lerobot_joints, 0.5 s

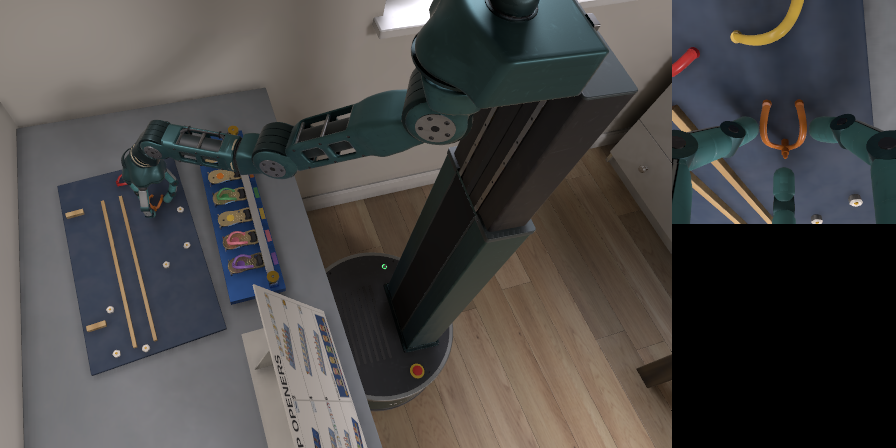R joints 27 44 41 -2 -49 -161, 604 -238 33, 4 19 -98, -75 66 10, 47, tips 0 -32 153, 28 16 153, -27 16 153. Torso joints 714. Base. Camera 419 488 1135, -19 -46 -87, -97 24 9
{"j1.pos": 26.9, "j2.pos": 43.7, "j3.pos": 40.9, "j4.pos": -1.5, "j5.pos": -49.1, "j6.pos": -161.0, "grip.pos": 32, "thumb_x.pos": 0.0, "thumb_y.pos": -32.0, "thumb_z.pos": 152.9, "index_x.pos": 27.5, "index_y.pos": 15.9, "index_z.pos": 152.5, "middle_x.pos": -27.2, "middle_y.pos": 15.7, "middle_z.pos": 152.7, "t1.pos": 714.3, "forward.pos": 0.0, "left.pos": 0.0, "turn_left.pos": 0.0}

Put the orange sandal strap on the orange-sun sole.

{"j1.pos": 26.8, "j2.pos": 43.6, "j3.pos": 41.4, "j4.pos": -1.6, "j5.pos": -49.4, "j6.pos": -160.9, "grip.pos": 24, "thumb_x.pos": 0.0, "thumb_y.pos": -27.9, "thumb_z.pos": 153.0, "index_x.pos": 24.9, "index_y.pos": 15.0, "index_z.pos": 152.6, "middle_x.pos": -20.0, "middle_y.pos": 11.5, "middle_z.pos": 152.8, "t1.pos": 714.3, "forward.pos": 0.0, "left.pos": 0.0, "turn_left.pos": 0.0}
